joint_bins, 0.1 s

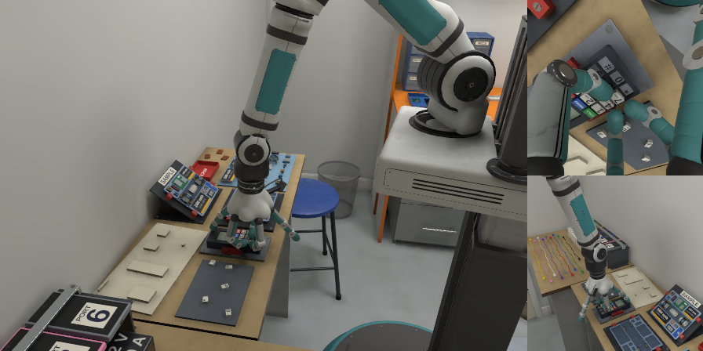R joints -30 40 122 -3 15 -69, 430 212 33, 3 1 -100, -20 98 0, 20, tips 0 -18 133, 106 -34 136, 10 15 133, -11 15 132, -100 -33 139. Torso joints 749. Base. Camera 86 924 637, 35 -81 -47, -92 -40 0

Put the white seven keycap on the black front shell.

128 127 128 128 129 128 33 128 128 128 130 127 126 128 128 128 128 128 128 125 127 126 128 128 128 128
